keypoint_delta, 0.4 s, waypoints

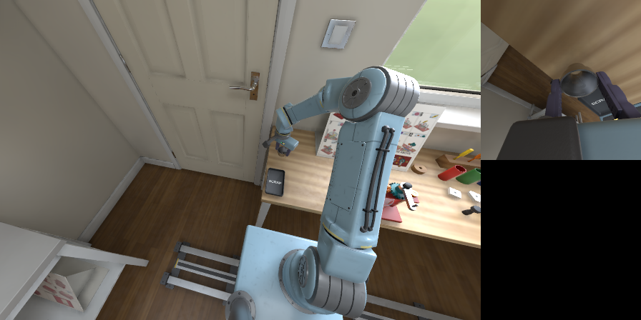R 186 596 516, 0 100 1, 74 0 -67, 49. Base. Camera 661, 0 80 60, 100 0 0

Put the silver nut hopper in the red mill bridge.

R599426426507500494493499506 B500500500
